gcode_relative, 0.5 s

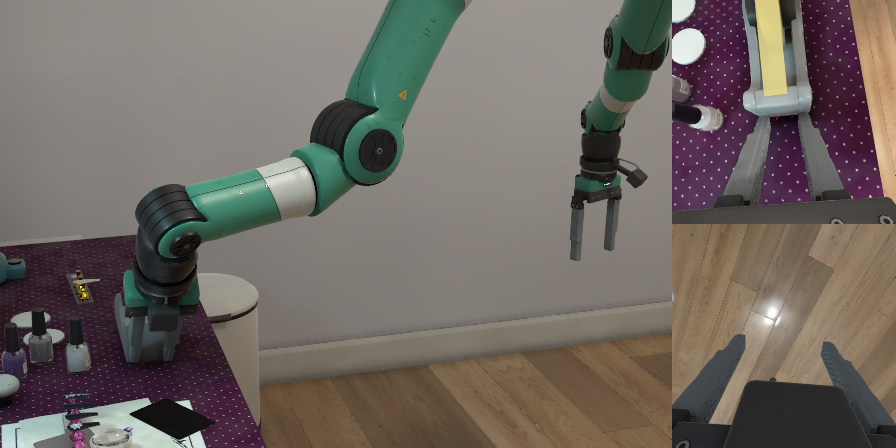R 295 -418 657, 0 0 -100, 0 -100 0, 80. L 154 547 772, 52 -13 -84, -35 -94 -7, 29. Base. Camera -965 1097 1344, 76 -56 -32, -59 -80 0

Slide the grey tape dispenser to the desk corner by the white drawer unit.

T2 G91 G1 X64.3 Y-24.6 Z0.3 A0.1 B0.3 C0.6 S28.7
